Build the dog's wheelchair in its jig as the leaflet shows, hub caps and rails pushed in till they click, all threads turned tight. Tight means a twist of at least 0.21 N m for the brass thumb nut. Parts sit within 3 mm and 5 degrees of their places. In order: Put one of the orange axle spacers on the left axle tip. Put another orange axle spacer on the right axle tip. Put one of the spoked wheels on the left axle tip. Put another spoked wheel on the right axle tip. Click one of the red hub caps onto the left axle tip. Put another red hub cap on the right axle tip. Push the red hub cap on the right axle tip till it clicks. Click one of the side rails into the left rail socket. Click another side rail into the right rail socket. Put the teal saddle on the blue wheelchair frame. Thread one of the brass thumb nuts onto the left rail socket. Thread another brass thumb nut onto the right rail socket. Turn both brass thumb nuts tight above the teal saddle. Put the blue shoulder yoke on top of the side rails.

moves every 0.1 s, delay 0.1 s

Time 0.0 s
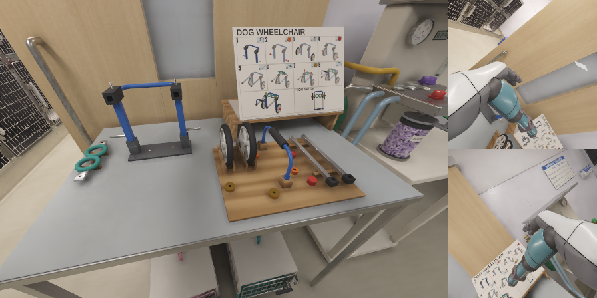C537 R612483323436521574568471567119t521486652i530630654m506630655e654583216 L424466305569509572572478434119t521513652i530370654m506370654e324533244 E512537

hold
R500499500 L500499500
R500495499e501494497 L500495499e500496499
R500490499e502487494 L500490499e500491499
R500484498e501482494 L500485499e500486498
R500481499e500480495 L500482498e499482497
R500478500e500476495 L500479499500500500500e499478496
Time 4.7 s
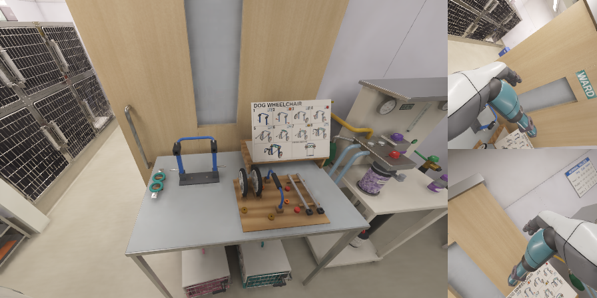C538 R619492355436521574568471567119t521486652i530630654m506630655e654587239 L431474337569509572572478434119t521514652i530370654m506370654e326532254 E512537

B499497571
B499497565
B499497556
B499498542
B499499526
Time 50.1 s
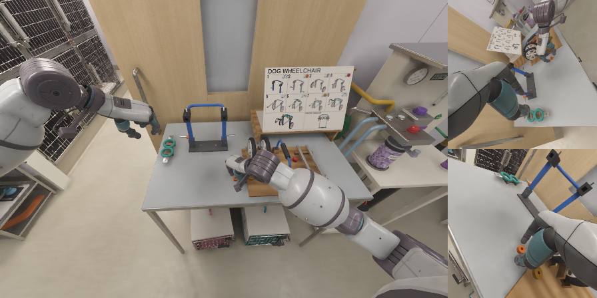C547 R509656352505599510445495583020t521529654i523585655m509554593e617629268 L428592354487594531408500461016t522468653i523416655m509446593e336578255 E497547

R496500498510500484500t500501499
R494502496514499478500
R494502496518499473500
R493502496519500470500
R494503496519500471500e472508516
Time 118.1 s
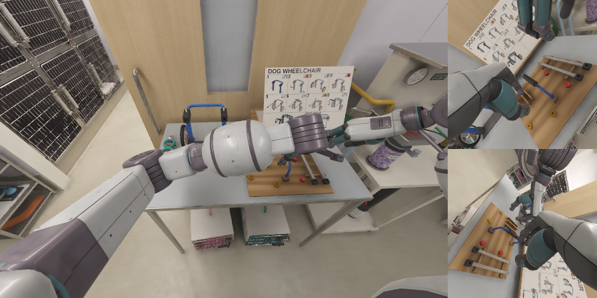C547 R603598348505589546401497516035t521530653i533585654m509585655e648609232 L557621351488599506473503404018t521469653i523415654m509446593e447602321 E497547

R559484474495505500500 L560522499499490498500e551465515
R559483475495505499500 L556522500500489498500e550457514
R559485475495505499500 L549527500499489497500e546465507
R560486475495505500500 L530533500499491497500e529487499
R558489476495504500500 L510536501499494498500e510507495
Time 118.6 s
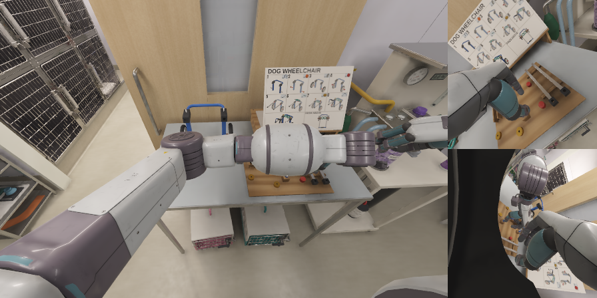C547 R630590335508592539403498523035t521530653i533585654m509585655e650606225 L582633350490599503490502401018t521469653i523415654m509446593e468588325 E497547

R551493480495503500500e512481483 L498532501499497498500
R542495485496503499500e513478482 L497521501
R532496489e508485487 L498509500
R522499492499502499500e505489490 L499504500500500500500
R512501496e504491492
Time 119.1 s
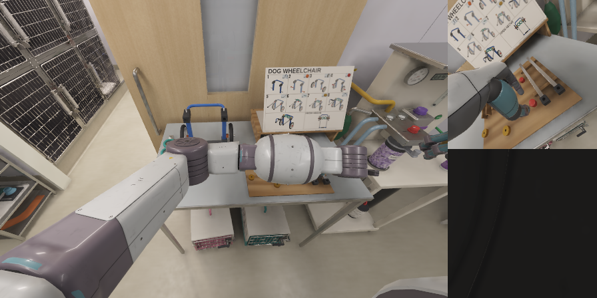C547 R653587326509594534404499528035t521530653i533585654m509585655e654599218 L583644350492600502494502400018t521469653i523415654m509446593e471591323 E497547

L500501500
hold
hold
hold
hold
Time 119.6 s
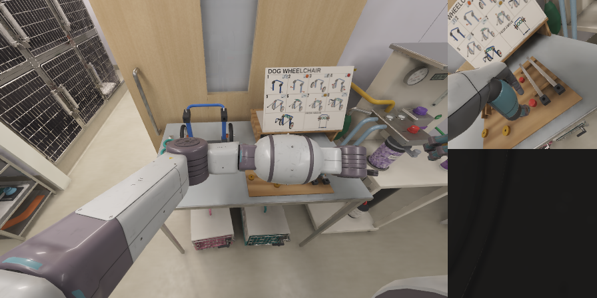C547 R655588326510594533404500529035t521530653i533585654m509585655e655597216 L583644350492600502494502400018t521469653i523415654m509446593e471591323 E497547

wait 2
Rt501499501i500502501m500499499
Rt500490502i498513503m499490493
Rt500475502i495529502m498477474
Rt500464500i492535499m499472453
Rt501467497i493530496m500482451
Rt501480496i493516495m501494468
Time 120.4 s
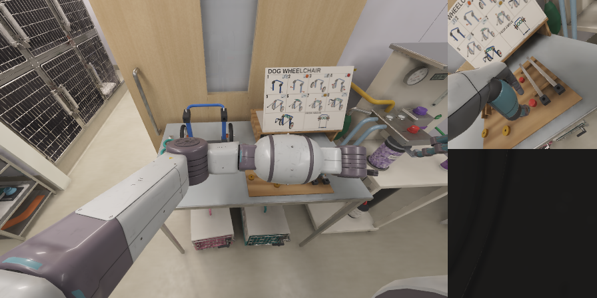C547 R655588326510594533404500529074t521494654i526623655m508555607e655597216 L583644350492600502494502400018t521469653i523415654m509446593e471591323 E497547

Rm501499487
Rm501500495
Rm500500498
hold
Rt500507501i500498500 L500501500
Rt500510501i500495500 L502505500
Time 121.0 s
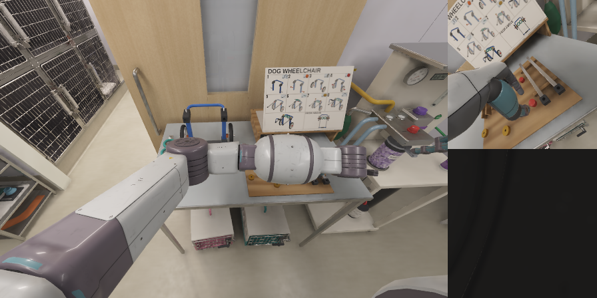C547 R655588326510594533404500529080t522488652i522623655m508555593e655597216 L583644350492600502494502400018t521469653i523415654m509446593e471591323 E497547

Rt500512501i500493500 L503511500
Rt499511501i499494499 L504518500
Rt499511500 L503521501
Rt500511500i500495499 L501519500
Rt500511500i500493499 L500515500
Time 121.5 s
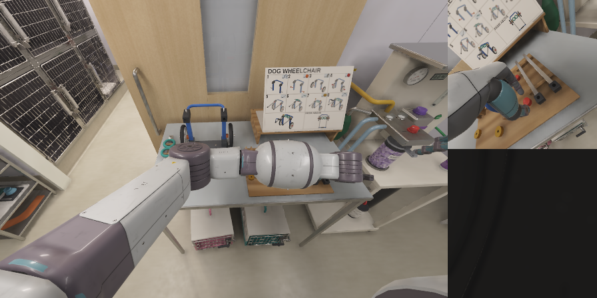C547 R655588326510594533404500529058t521505653i521612655m508555593e655597216 L584652351491600502494501400018t521469653i523415654m509446593e472594321 E497547

Rt500511500i500491499 L500511500
Rt500510500i500490500 L500508500
Rt500510500i500489500 L500505500
Rt500509500i500489500
Rt500509500i500489500
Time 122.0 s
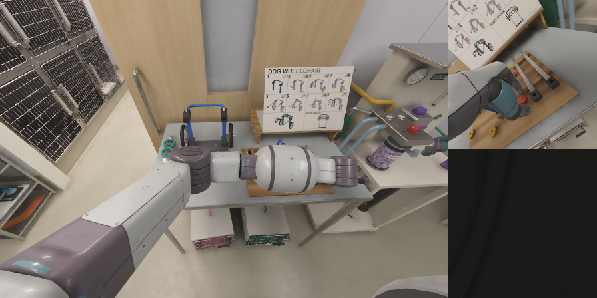C547 R655588326510594533404500529035t521521653i522597655m508555593e655597216 L584656351491600502494502400018t521469653i523415654m509446593e472597320 E497547

Rt500509500i501490500
Rt500502500i500496500m500500499
Rt501511498i502487498m500500497
Rt501500500i500498500m501500500
Rt501500500m500500501 Lt501500500
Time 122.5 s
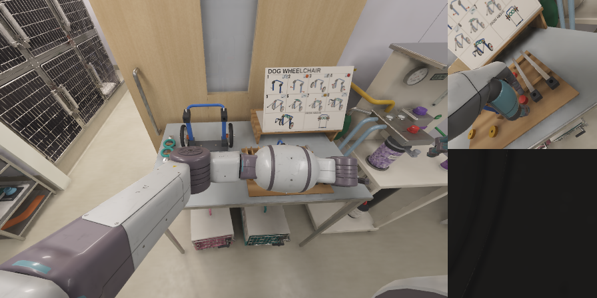C547 R655588326510594533404500529015t522533653i523582654m508554591e655597216 L584656351492600502494501400018t521469653i523415654m509446593e472597320 E497547

Rt501509498i501492498m500500499 Lt501497500
Rt500501500i500499500m500500501 Lt500493500i500504500
Rt500508499i501492499m500500498 Lt500490500i500507500
Rt499495501i499506501m500500502 L500501501t500494500i501510501
Ri499505501m500500501 Lt501494499i501504500
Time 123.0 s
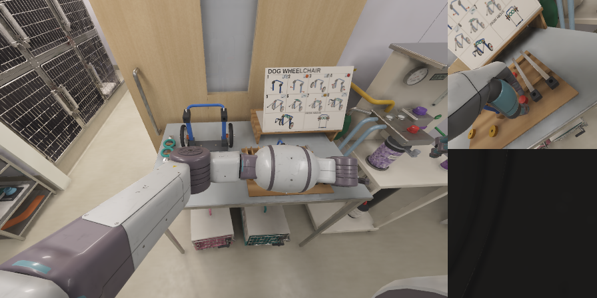C547 R655588326510594533404500529009t522537652i523578654m509554591e655597216 L584656350492600502494501400009t521463654i523421655m509446593e472597320 E497547

Li500501500
Lt501492498i501505498m500500499
Ri500501500 Lt501487497i501511497m500500496
Lt502484495i502515495
Lm500500496
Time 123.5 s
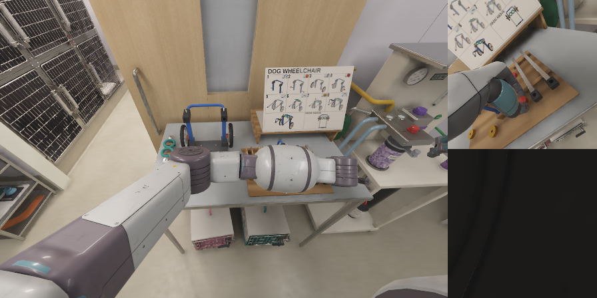C547 R655588326510594533404500529017t521532653i523584655m509554593e655597216 L584656351492600502494501400006t521461653i524423655m509446589e472597320 E497547

Lt502484496i502514496m500500496
Lm500500496
Lm500500496
hold
R499501501 Lm500500496
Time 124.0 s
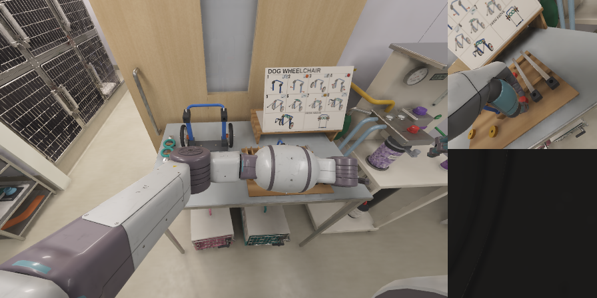C547 R655588326510594533404500529017t521532653i523584655m509554593e655597216 L584656351492600502494502400006t521461653i524423655m509445584e472597320 E497547

R494504505499502500500
R488508510499505501500 L499500501m500500496e500496502
R478513517499508501500 L499493501
R470519522499510501500 L499485500m500499498
R461525528500513501500 L500473499500500499500t502490497i502510497
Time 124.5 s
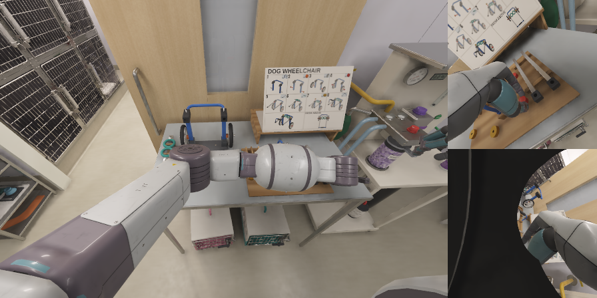C547 R648592331512594531407500537017t521532653i523584655m509554593e655598216 L584655351491600502494502400006t521460653i523423655m509445579e472596320 E497547

R456528533500515501500 L500464498499500497500t501494498i501507498e495488508
R453529535500516501500 L499453496499499494500e491486510
R451530536500517501500 L496445494499499491500e486480513
R451531536500517502500 L490440495498499489500t502491498i501508498e477479514
R451530536500516502500e498503523 L480442498498499488500t502490497i502509497e467485512
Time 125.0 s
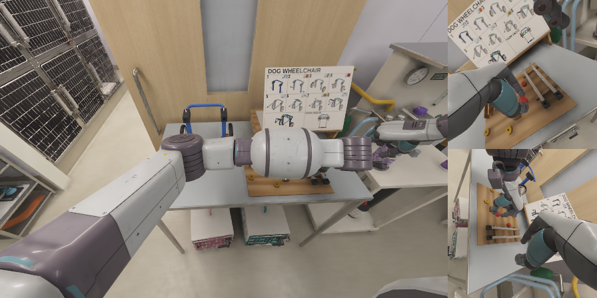C547 R625607348518595524421500561017t521532653i523585655m509554593e654599220 L584631349502600501495502400007t521461653i524423655m509444579e468589325 E497547

R451531536500516502500e495507529 L462456504497499487500t502488497i502511497e448499508
R451531536501517501500e490514535 L447470510497499486500t502487496i502512496e431509503
R450530537501517501500e482523540 L436484514497498486500t502486496i502514496e421515496
R450530537500516501500e472533544 L433492515498498487500t502485496i502515495e418516488
R452531534500516501500e464539544 L433497515498498488500e418516481
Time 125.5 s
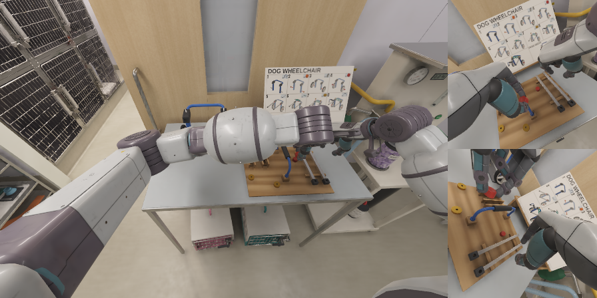C547 R601622366522596517443499582017t521532653i523585655m509554593e651603237 L561613352526597499498499400006t521460653i524423655m509444579e439589327 E497547

R454533531500516501500 L435497515498498488500e420514476
R461533523500513501500 L435497515497499488500e422512471
R471531516501509500500 L435496515498499488500e423509465
R485527508501506500500 L434497515498498488500e426506461
R496520503 L435497515498498487500e430502457
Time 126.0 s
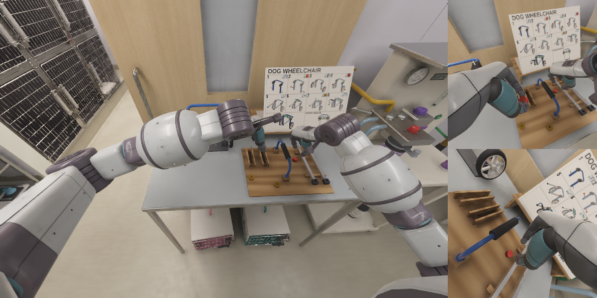C547 R581639378523597511463499593017t521532653i523585655m509554593e633621254 L527611359546589497500497400006t521461653i524423654m509444579e398595314 E497547

R501511501 L436497515498498487500e434499454
L436496515498498488500e439495452
R500501500 L435498515497498488500e444491451
L434498516497497488500e448488451
L435498516498497487500e452485452
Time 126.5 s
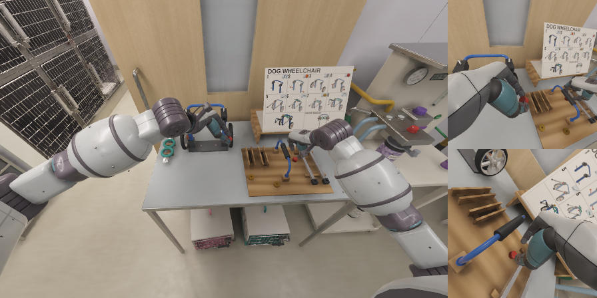C547 R581643379523597511464498593017t521532653i523585655m509554593e630624254 L491608368566575496503492400006t521461653i524423654m509444579e360593286 E497547

L436497515498498487500t502487497i501512497
L435497515498498488500t503486496i502513496
L435496515498497488500t502485496i502514496
L435498515498497488500i502515495
L436498516498497488500t502487497i502514496
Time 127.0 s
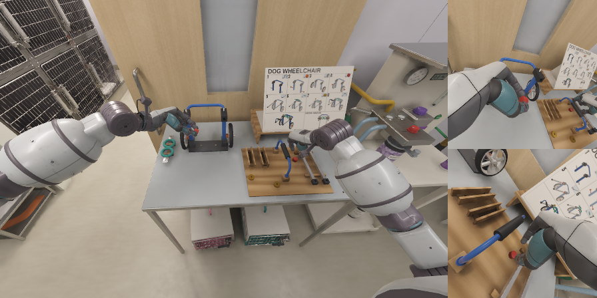C547 R581643379523597511464498593017t521532653i523585655m509554593e630624254 L461606375579561497505488401006t521460653i524423655m509444579e344585267 E497547

L436499516498497487500t502489497i502512496
L437503517497497486500t502490497i501510497
L442514521497497485500t502491498i501509498
L451527525497496484500t502489497i502510497e508526493
L468544528497496484500t502488497i502512497e519541503
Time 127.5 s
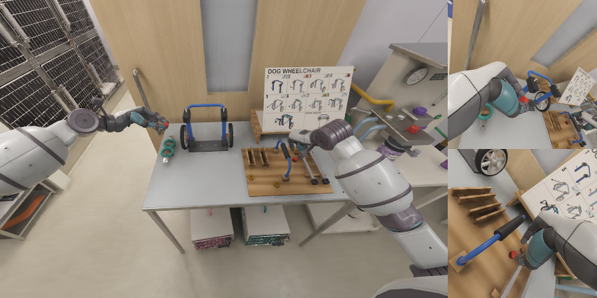C547 R581643379523597511464498593017t521532653i523585655m509554593e630624254 L429608384592540500507483402007t521461653i523423655m509444579e337582253 E497547

L485555529497496485500t502487497i502514496e529551511
L500561528497497486500t502485496i502515495e537555515
L508558525497497488500
L512551521498497490500
L513542517498498492500
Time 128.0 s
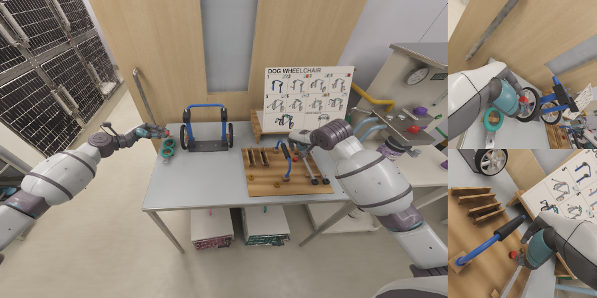C547 R581643379523597511464498593017t521532653i523585655m509554593e630624254 L423634398599516504508476403006t521461653i524424655m509444579e352606258 E497547

L515526511499499495500
L516512505
L511504501500499500500t502487496i502513496
Lt501491498i501508498
Lt501494498i501506498
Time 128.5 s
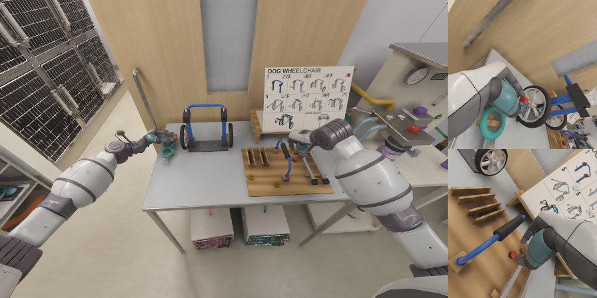C547 R581643379523597511464498593017t521532653i523585655m509554593e630624254 L429644402599510505508475404006t521461653i524424655m509444579e363617263 E497547

hold
hold
hold
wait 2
L502499501
L504499502500499499500
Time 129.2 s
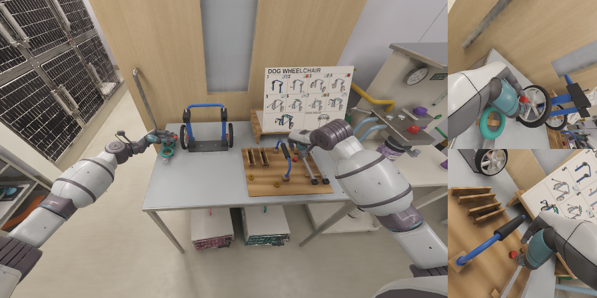C547 R581643379523597511464498593017t521532653i523585655m509554593e630624254 L429644402599510505508475404007t521461653i524423654m509444579e363617262 E497547

L505500502
L505501501500499499500
L504499501500499499500
L503499500
L502500500
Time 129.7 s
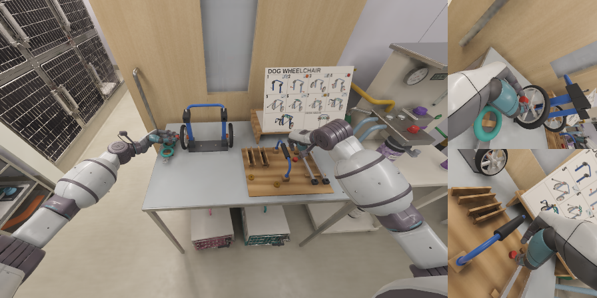C547 R581643379523597511464498593017t521532653i523585655m509554593e630624254 L431644403599508507509475404007t521461653i524423654m509444579e364618262 E497547

L503500500
L504500500
L504500500
hold
L501500500
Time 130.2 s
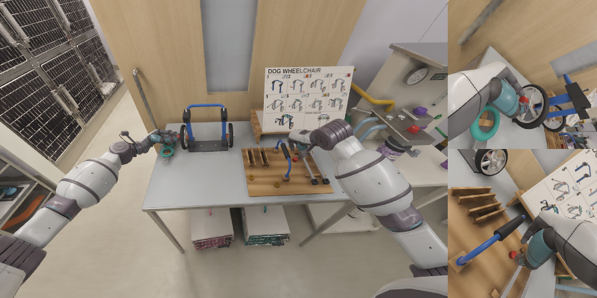C547 R581643379523597511464498593017t521532653i523585655m509554593e630624254 L433644403599508507509474404007t521461653i524423654m509444579e364619263 E497547

hold
hold
Lt502487497i502512497m500500502
Lt503480494i503519494
L502500500t503477493i504522492m500500501
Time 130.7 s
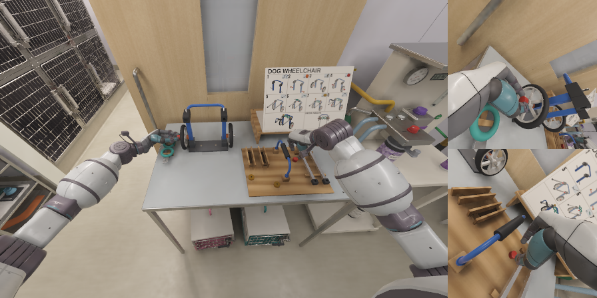C547 R581643379523597511464498593017t521532653i523585655m509554593e630624254 L433644403599508507509474404006t521460653i524423655m509445580e364619263 E497547

L506500501m500500499
L509500501i503522492
L511500501e501499503
L513500500t505473490i504526490e501499503
L516501500t506468487i506530487e503501503
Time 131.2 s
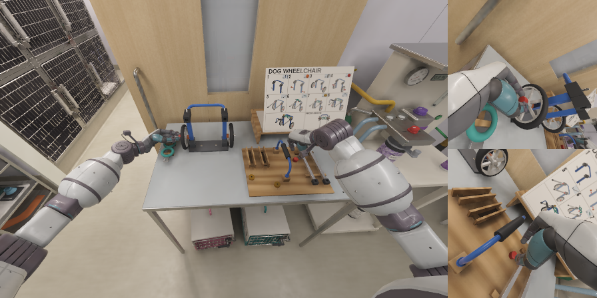C547 R582643379523597511464498593017t521532653i523585655m509554593e631624254 L435644404599508508510475404005t520460653i524424654m509445579e365619263 E497547

L517501500t506464485i506535484e504503503
Lt506459481i507539481e504503503
Lt508455478i509542478
Lt508453477i509544476
hold
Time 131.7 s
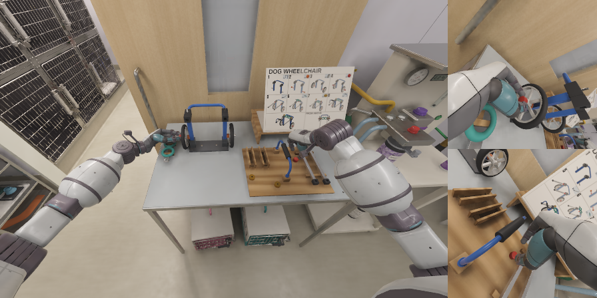C547 R582643379524597511464498593017t521532653i523585655m509554593e631624254 L436643404599509508510475404004t520459652i524425654m509445579e365618264 E497547

hold
hold
L514502500
L511502500
L509502500
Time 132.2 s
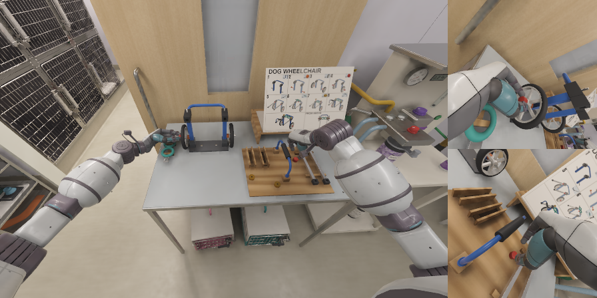C547 R582643379524597511464498593017t521532653i523585655m509554593e631624254 L436643404599508508510474404004t519459653i524425654m509445579e365618264 E497547

L507502500
L507502500
hold
hold
hold
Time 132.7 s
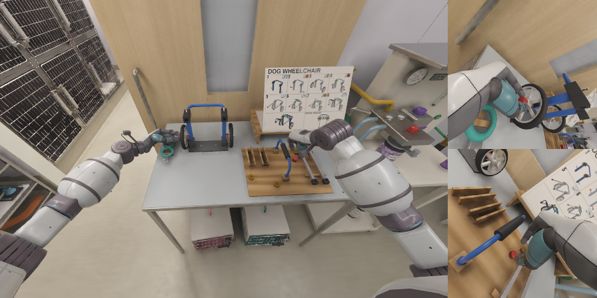C547 R581643379523597511464498593017t521532653i523585655m509554593e631624254 L435643404599508508509474404004t519459653i524425654m509445579e365618264 E497547

hold
L504502500
L501502499
L499502499
L497502499
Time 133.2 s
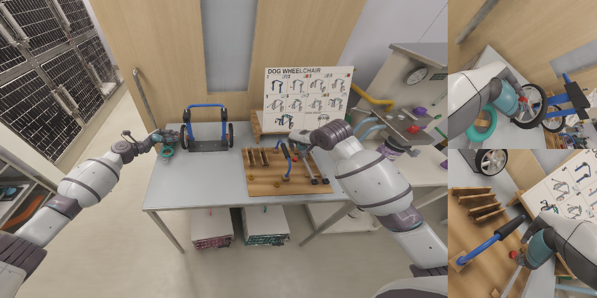C547 R581643379523597511464498593017t521532653i523585655m509554593e630624254 L434643404599508507509474404004t519459653i524425654m509445579e364619263 E497547

hold
hold
hold
L498502500
hold
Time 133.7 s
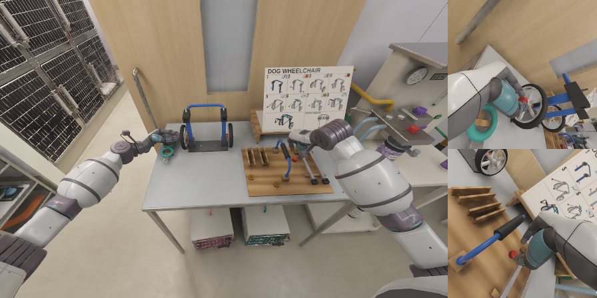C547 R581643379523597511464498593017t521532653i523585655m509554593e630624254 L434643403599508507509475404004t520459653i524425654m509445579e364619263 E497547

hold
L500500500
hold
hold
L499501500
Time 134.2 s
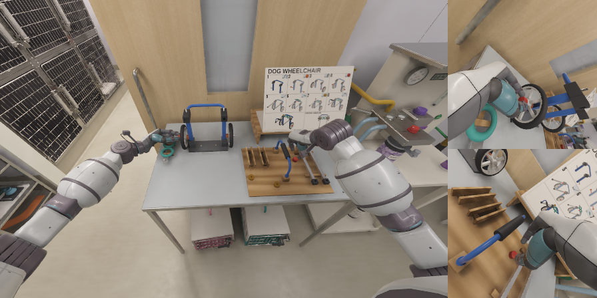C547 R581643379523597511464498593017t521532653i523585655m509554593e630624254 L435643403599508507509475404004t519459653i524425654m509445579e364619263 E497547

L500500500
hold
hold
hold
R502506500 Lt507466486i506530486
